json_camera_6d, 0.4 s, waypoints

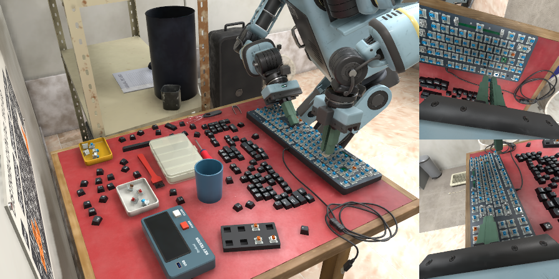R 252 -56 1117, 33 92 -23, -89 22 -40, 0. L 289 20 913, -5 86 51, 45 47 -76, 6. Base. Camera 1346, -2 -84 -54
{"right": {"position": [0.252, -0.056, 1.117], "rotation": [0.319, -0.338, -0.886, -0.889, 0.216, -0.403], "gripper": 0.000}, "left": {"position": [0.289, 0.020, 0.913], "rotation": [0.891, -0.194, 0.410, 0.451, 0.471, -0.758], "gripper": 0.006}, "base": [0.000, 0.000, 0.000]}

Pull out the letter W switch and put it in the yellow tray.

{"right": {"position": [0.251, -0.038, 1.133], "rotation": [0.327, -0.285, -0.901, -0.890, 0.228, -0.396], "gripper": 0.000}, "left": {"position": [0.188, 0.013, 0.929], "rotation": [0.886, -0.113, 0.449, 0.445, 0.477, -0.758], "gripper": 0.000}, "base": [0.000, 0.000, 0.000]}
